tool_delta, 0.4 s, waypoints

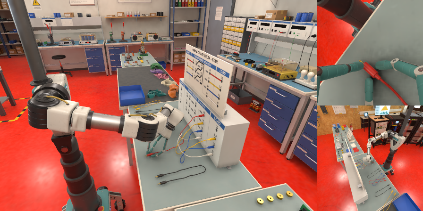R -60 804 849, -56 79 -25, 72 62 31, 26, tips 0 -20 200, 17 8 199, -18 8 199. Base. Camera 1619, -1 48 88, 100 1 0

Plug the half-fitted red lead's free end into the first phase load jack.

R500501503500500500488t500500500i474487489m527487489 B500500500
